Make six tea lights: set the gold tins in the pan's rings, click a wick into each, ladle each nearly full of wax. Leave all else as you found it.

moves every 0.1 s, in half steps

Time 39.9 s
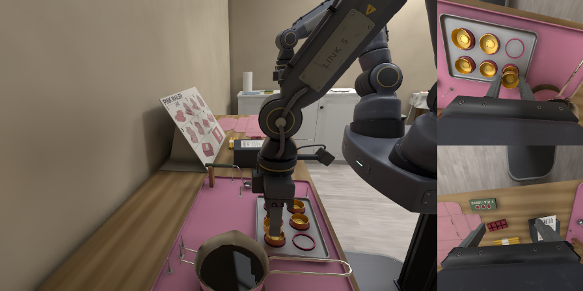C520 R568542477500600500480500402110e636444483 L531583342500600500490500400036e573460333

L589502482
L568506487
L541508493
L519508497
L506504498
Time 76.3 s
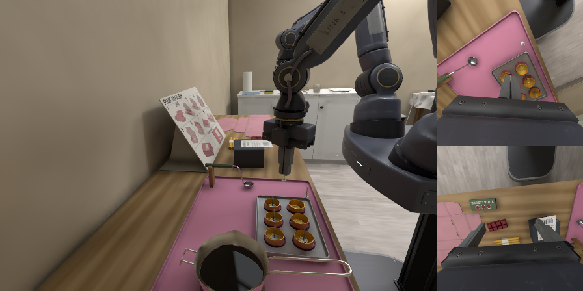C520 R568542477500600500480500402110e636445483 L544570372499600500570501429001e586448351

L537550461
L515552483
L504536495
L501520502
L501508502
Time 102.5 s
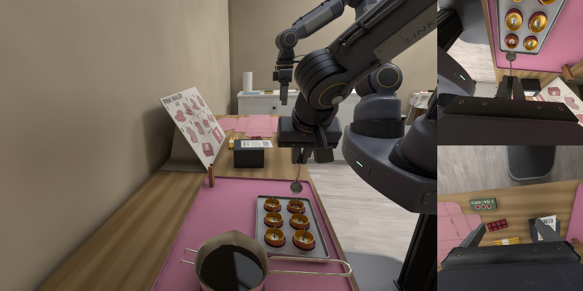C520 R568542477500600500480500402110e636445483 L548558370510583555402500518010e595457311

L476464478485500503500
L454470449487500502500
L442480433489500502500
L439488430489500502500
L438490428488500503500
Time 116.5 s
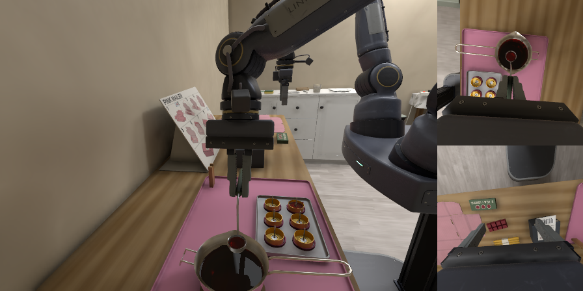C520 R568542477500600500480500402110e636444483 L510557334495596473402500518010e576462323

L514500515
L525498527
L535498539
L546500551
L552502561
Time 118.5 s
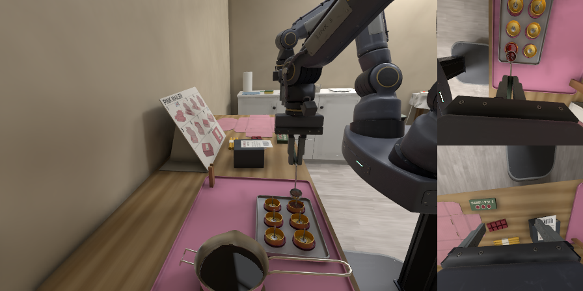C520 R568542477500600500480500402110e636444483 L551567382499600495402500518010e577457334

L498490479533500492500
L497486478535500491500
L496488476536500493500
L496490476536500493500
L496492476534500494500
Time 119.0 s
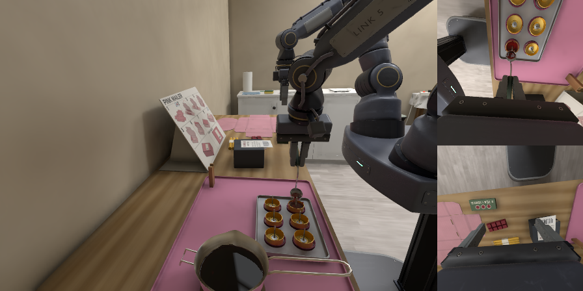C520 R568542477500600500480500402110e636444483 L550564377505597525402501518010e587457317

L495494474534500494500
L497494473536500493500
L497496473536500493500
L497500473534500494500e511550433
L497502473534502494500e509558434
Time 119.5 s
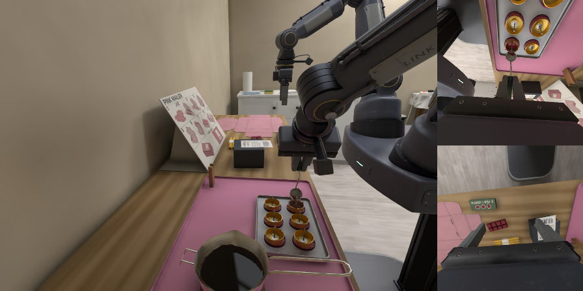C520 R568542477500600500480500402110e636444483 L549563369511580558402500518010e593466301

L497502473534500494500
L498502479527500494500
L500502486521500496500
hold
L502500499
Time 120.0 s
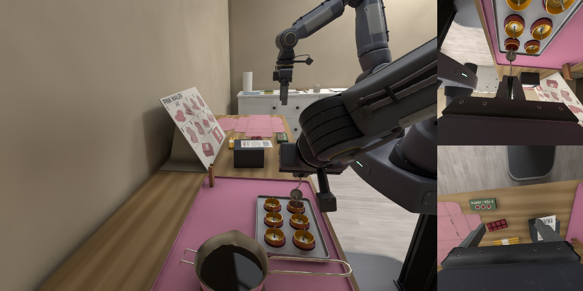C520 R568542477500600500480500402110e636445483 L548564365513567573402500518010e595478290

hold
hold
hold
hold
hold
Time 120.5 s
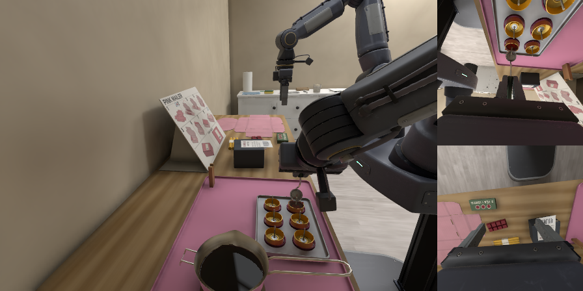C520 R568542477500600500480500402110e636445483 L548564365513567573402500518010e594478290

hold
hold
hold
hold
hold
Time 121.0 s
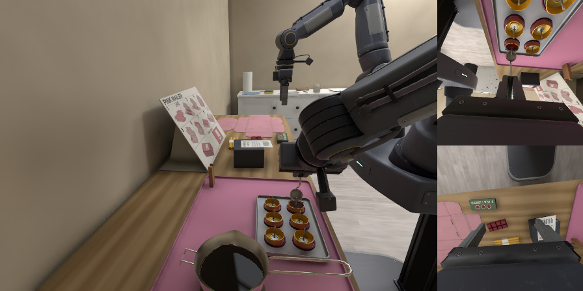C520 R568542477500600500480500402110e636445483 L548564365513567573402500518010e594478290

hold
hold
hold
hold
hold
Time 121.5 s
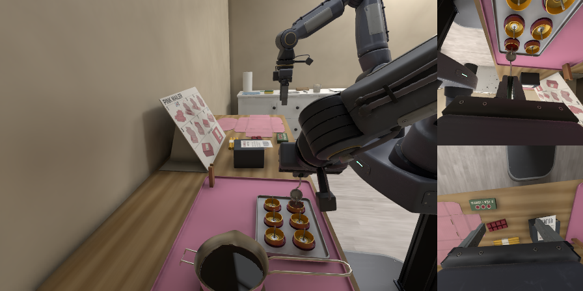C520 R568542477500600500480500402110e636445483 L548564365513567573402500518010e594478290

hold
hold
hold
hold
hold
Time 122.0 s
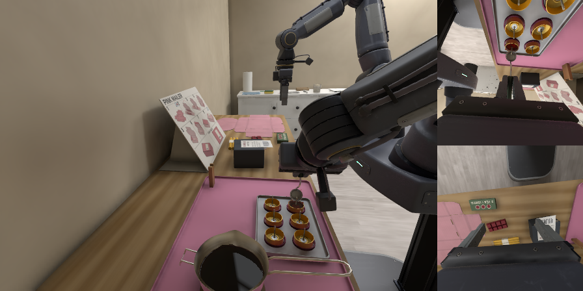C520 R568542477500600500480500402110e636445483 L548564365513567573402500518010e594478290

hold
hold
hold
hold
hold
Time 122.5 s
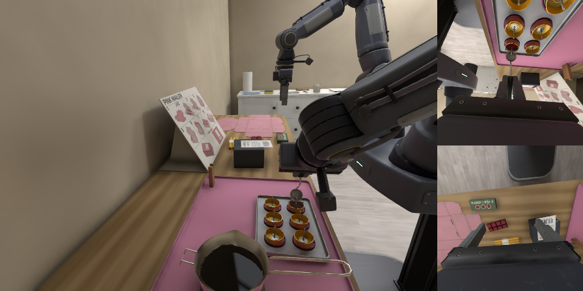C520 R568542477500600500480500402110e636445483 L548564365513567573402500518010e594478290

L504492507491500501500
L505484516481500503500
L505480523473502506500
L506478524468502506500
L503470519469500508500
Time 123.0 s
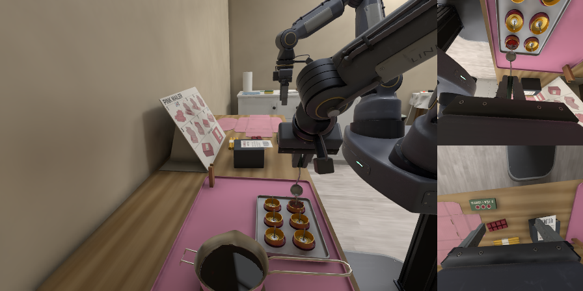C520 R568542477500600500480500402110e636445483 L548560369511580558402500519010e594466300

L497464509476500506500
L478466485476500504500
L458472461476500504500
L446484447476500504500
L442492440473500506500
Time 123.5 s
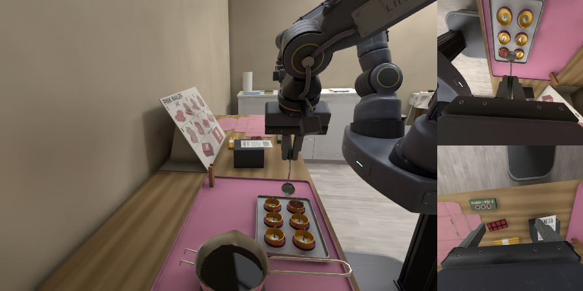C520 R568542477500600500480500402110e636445483 L540553363508592538402501518010e595458309

L439494440471500507500
L442496440473500506500
L442498440473500506500
L441500439473500506500
L437500434479500504500
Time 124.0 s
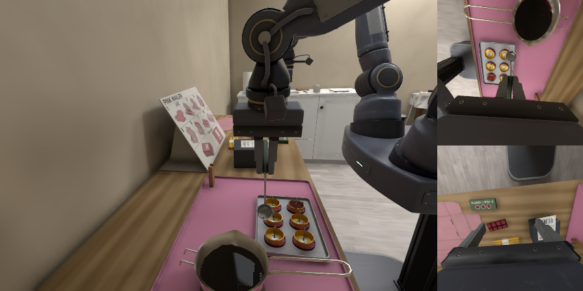C520 R568542477500600500480500402110e636444483 L522552344503599511402501518010e588461311

L438500431486500504500
L438502428491500504500
L443510432492500503500
L456528448
L471544467497500502500e471538485
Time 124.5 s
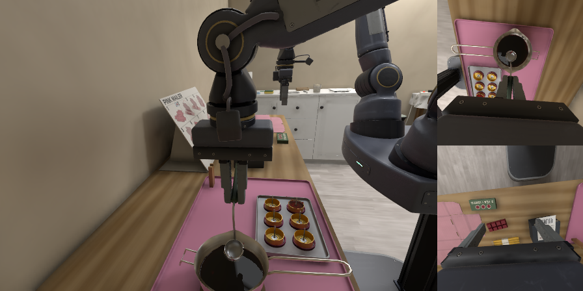C520 R568542477500600500480500402110e636444483 L507557327501600504402501518010e579469309

L487556484497500502500
L498560497497500502500
L503548501
L502530503498500501500
L504514502
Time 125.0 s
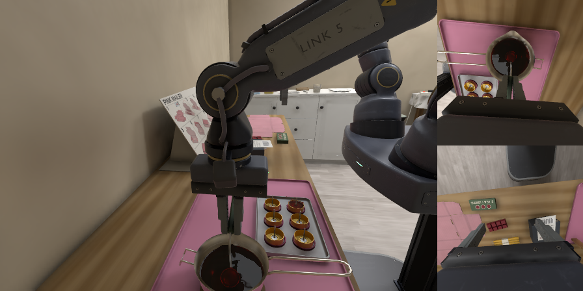C520 R568542477500600500480500402110e636445483 L506569325500600501402500518010e574475307

hold
L503492501
L503484501
L501474502
L501464502
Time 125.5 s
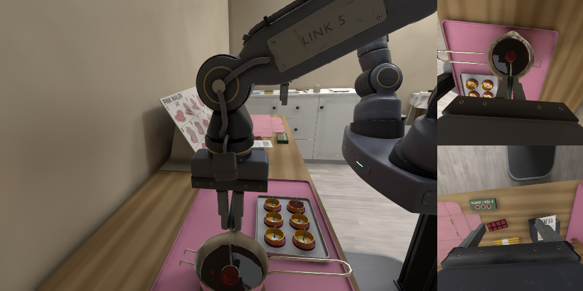C520 R568542477500600500480500402110e636445483 L506566326500600501402500518010e575474308

L502462503496500501500
L505466508491500501500
L510474519483500504500
L514482529474500505500
L514486532470500505500
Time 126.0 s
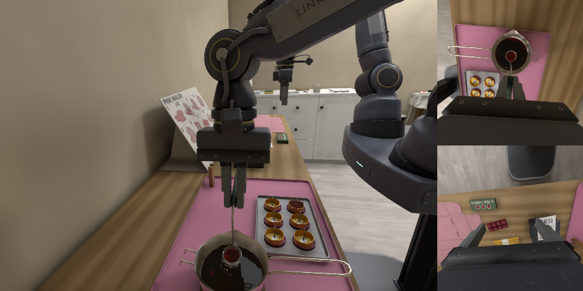C520 R568542477500600500480500402110e636445483 L508559330497599486402500518010e576468313

L511486528473500506500
L509490521482500505500
L506494513489500502500
hold
L503498501497500499500
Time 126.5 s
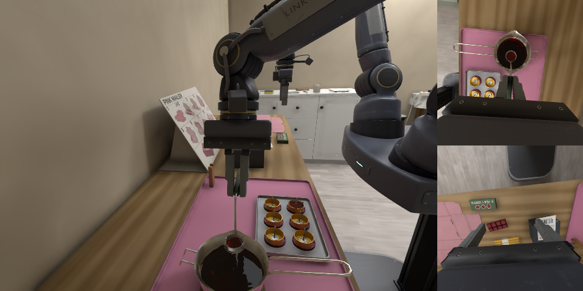C520 R568542477500600500480500402110e636445483 L509558334495596473402500518010e575465320

hold
hold
hold
hold
hold
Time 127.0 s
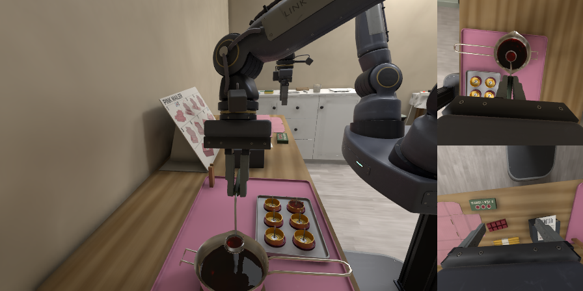C520 R568542477500600500480500402110e636445483 L509557334495596472402500518010e574465320

hold
hold
hold
L505498508
L512498518
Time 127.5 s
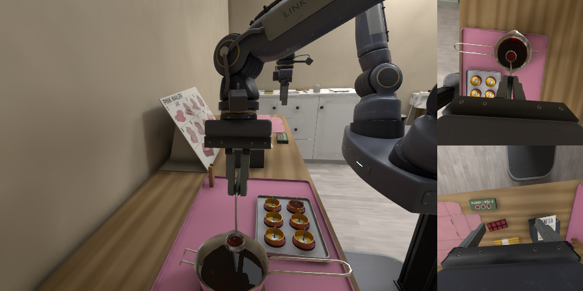C520 R568542477500600500480500402110e636445483 L509558335495596473402500518010e574465320

L521498532
L528498546503500501500
L536500562e498494511
L541502574e494496516
L543506577502500499500
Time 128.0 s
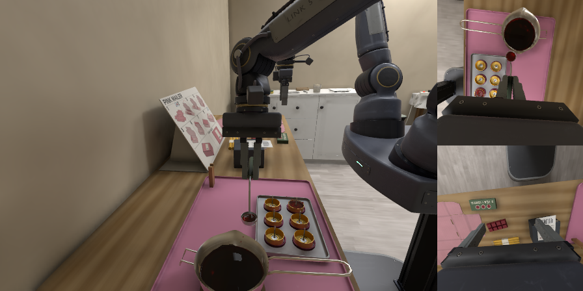C520 R568542477500600500480500402110e636444483 L518558351495596474402500518010e574463323

L543508577
L543510577502500499500
L543510577
L542510575502500499500
L543510577
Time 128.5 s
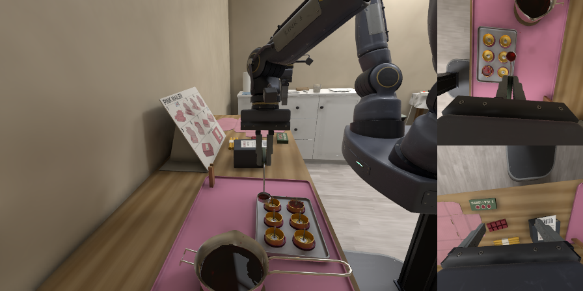C520 R568542477500600500480500402110e636444483 L528561371496597474402500518010e570463332

L543510577503500501500
L541510569504500499500e479510530
L531514551509500499500
L520518530512500497500
L510518508519500497500
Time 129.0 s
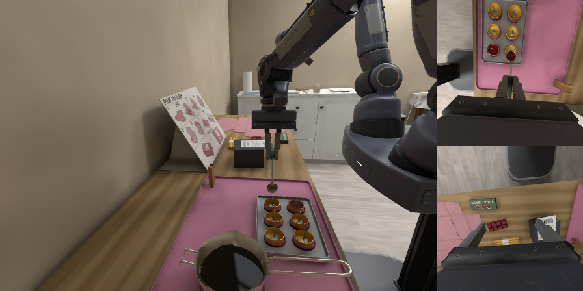C520 R568542477500600500480500402110e636444483 L537565387497598482402500518010e566465339

L502516492526500495500
L497504481532500494500
L497490478536500493500
L498486475536500493500
L496486476536500493500
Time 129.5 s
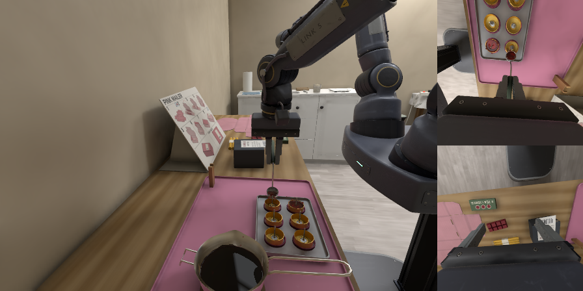C520 R568542477500600500480500402110e636444483 L536565382503599513402500518010e573465322

L496490476536500493500
L497490473536500493500
L497492473536500493500
L497494473536500493500e520546429
L494498473538500492500
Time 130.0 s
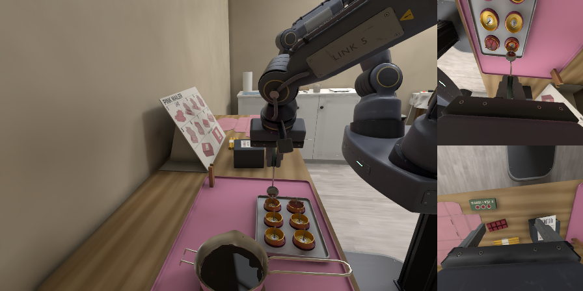C520 R568542477500600500480500402110e636444483 L535563375508588546402500518010e581472304

L496500472538500492500
L497500473536500493500
L498502475534500494500
L497502478530500495500
L499502484521500496500
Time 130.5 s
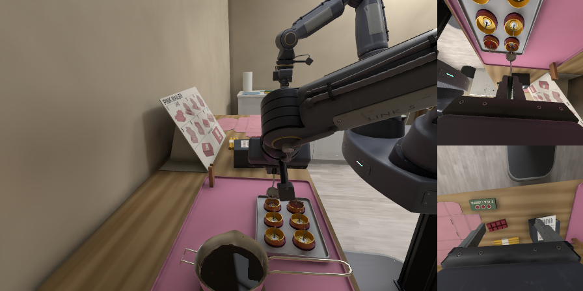C520 R568542477500600500480500402110e636444483 L534563368513570570402500518010e585489288

L500502493511500498500
hold
hold
hold
L503498501
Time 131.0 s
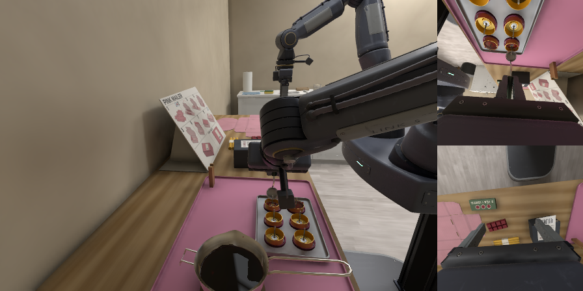C520 R568542477500600500480500402110e636444483 L533564367513567573402500518010e586492286

hold
hold
hold
hold
hold
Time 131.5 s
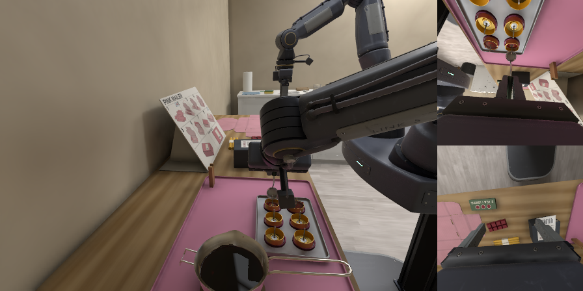C520 R568542477500600500480500402110e636444483 L533564367513567573402500518010e586492286

hold
hold
hold
hold
L502498503498500501500
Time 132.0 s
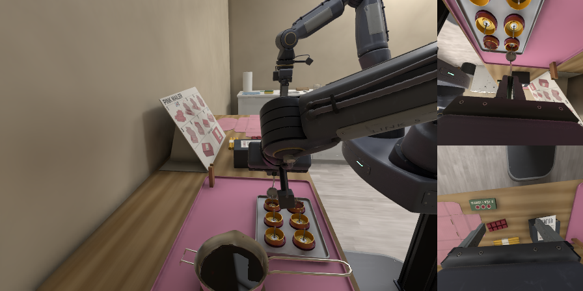C520 R568542477500600500480500402110e636444483 L533564367513567573402500518010e586492286

L504492509489500502500
L505484516479500504500
L507478522471500507500
L506476524467500508500
L503466519468500506500
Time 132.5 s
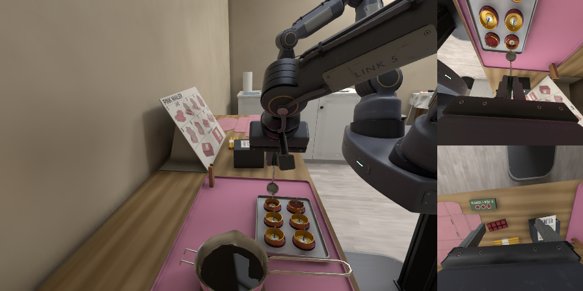C520 R568542477500600500480500402110e636444483 L534559372510583555402500518010e585478295

L496460505473500506500
L481466474474500505500
L466476448472500504500
L458486432468500506500
L457494428468500506500
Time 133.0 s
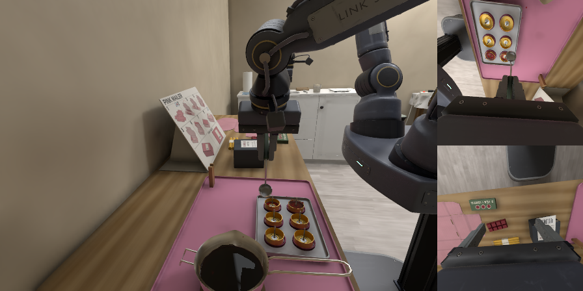C520 R568542477500600500480500402110e636444483 L527553363506594534402500518010e585467305

L456496426468500506500
L454496427468500506500
L455498424473500506500e482510505
L455500420479500504500
L453502414485500503500
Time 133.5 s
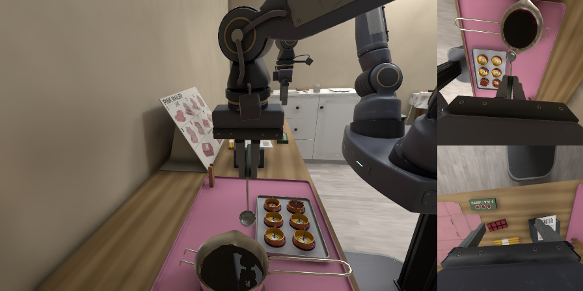C520 R568542477500600500480500402110e636444483 L513552339502600507402500518010e582468307

L454506415492500503500
L464524430494500502500
L476544453
L487558477497500502500
L497562492497500502500
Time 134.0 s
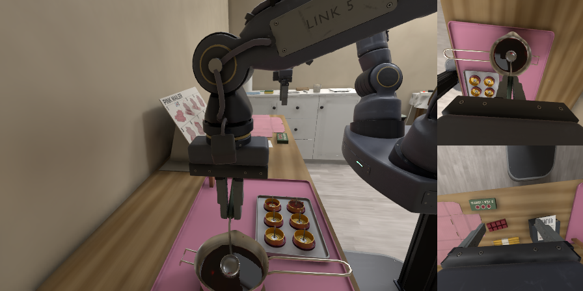C520 R568542477500600500480500402110e636444483 L506563325501600502402500518010e576476304

L503550501
L502534503498500501500
L502516503498500501500
hold
L503492501
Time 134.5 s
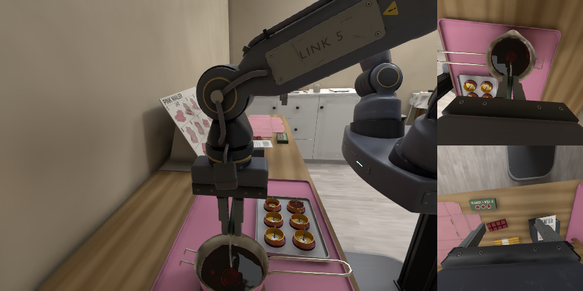C520 R568542477500600500480500402110e636444483 L506570326500600501402500518010e574479304

L502482499
L501472502
L502466503e507492500
L503462505496500501500
L504466507491500501500
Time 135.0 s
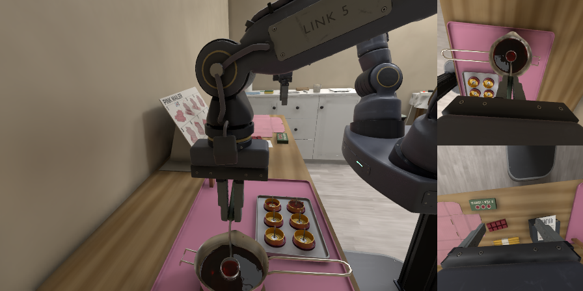C520 R568542477500600500480500402110e636444483 L506562326500600499402500518010e576476305

L510474519483500504500
L513482530474500505500
L514484532473500506500
L511486528473500506500
L509492518481500503500
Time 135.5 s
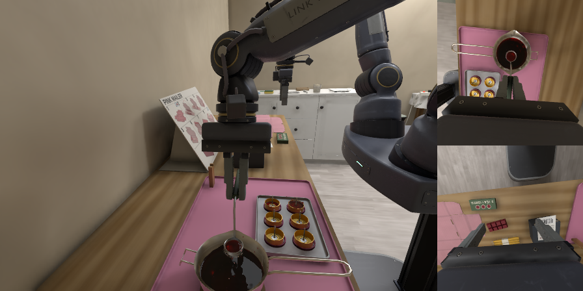C520 R568542477500600500480500402110e636444483 L509558333495597476402500518010e575469313

L508494512489500502500
L504496507494500502500
hold
hold
hold
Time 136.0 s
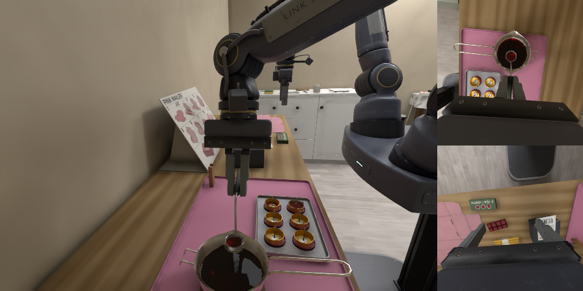C520 R568542477500600500480500402110e636444483 L509557335495596472402500518010e574468316

hold
hold
hold
hold
hold
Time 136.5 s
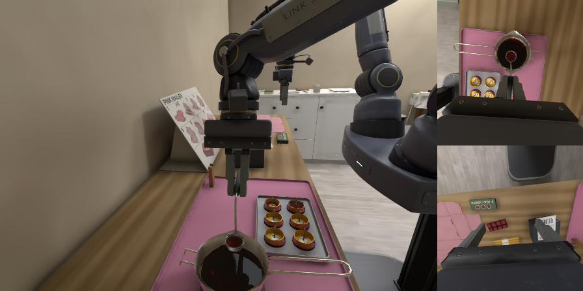C520 R568542477500600500480500402110e636444483 L509557334495596473402500518010e574468316

L507498507
L511498517
L519498533
L529498548502500499500
L536500562
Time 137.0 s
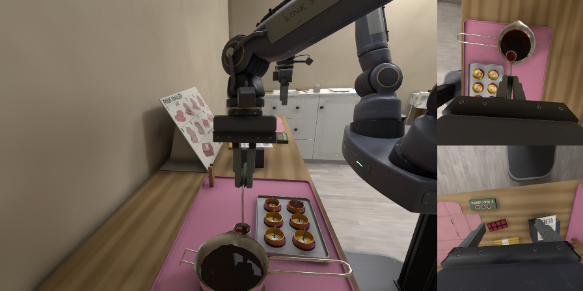C520 R568542477500600500480500402110e636444483 L514557343495596473402500518010e574467318

L543502572503500501500e492498517
L543506577
L543508577502500499500
L543510577
L543510577502500499500
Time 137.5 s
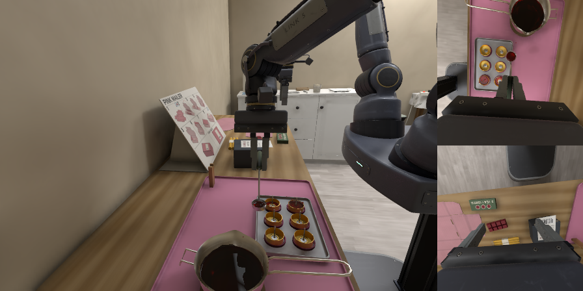C520 R568542477500600500480500402110e636445483 L524560362495596474402500518010e571466324

L543510577
L543510577504500499500
L542510575e474510534
L542510571e474514534
L531514551506500498500
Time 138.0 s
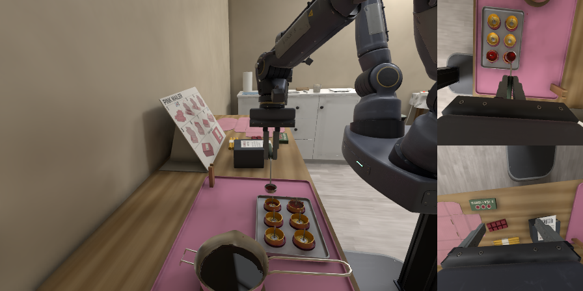C520 R568542477500600500480500402110e636444483 L536563385496597476402500518010e564468334

L519516528512500497500
L509518506521500496500
L502516492526500495500
L498504482532500494500
L497490478536500493500
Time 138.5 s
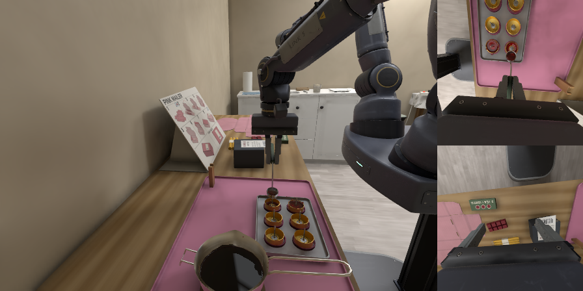C520 R568542477500600500480500402110e636445483 L537566385500600500402500518010e566469326

L498486475536500493500
L496486476536500493500
L496490476536500493500
L495492474536500493500
L497492473536500493500e528542429
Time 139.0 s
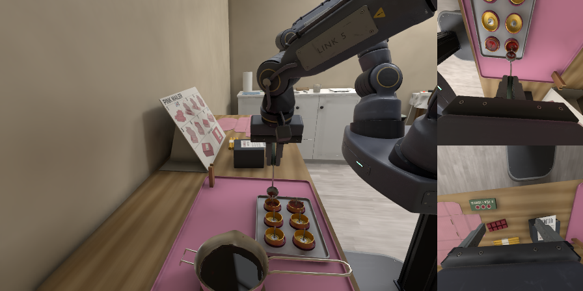C520 R568542477500600500480500402110e636445483 L535564378506595530402500518010e577473307

L497494473536500493500e527552428
L497496473536500493500
L497498473536500493500
L497502473536500493500
L497504473536500493500
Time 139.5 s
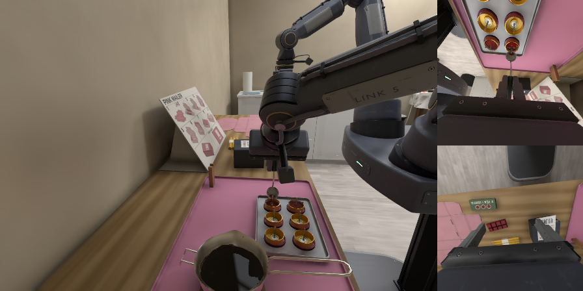C520 R568542477500600500480500402110e636444483 L534563370512576564402500518010e584489289

L498502479530500495500
L498502487521500496500
L500500493
L502500499502500499500
hold
